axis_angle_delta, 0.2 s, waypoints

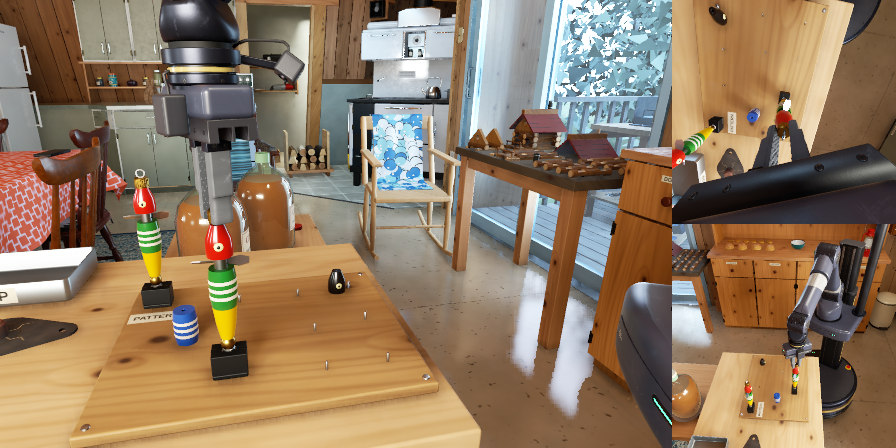R 595 78 198, 0 0 -100, -82 57 0, 17. Camera 355 448 320, 27 -91 -31, -96 -29 0

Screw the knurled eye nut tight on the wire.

position: 0.0 0.0 -0.1; rotation: 0.00 0.00 -1.00 27.5; gripper: 0.0
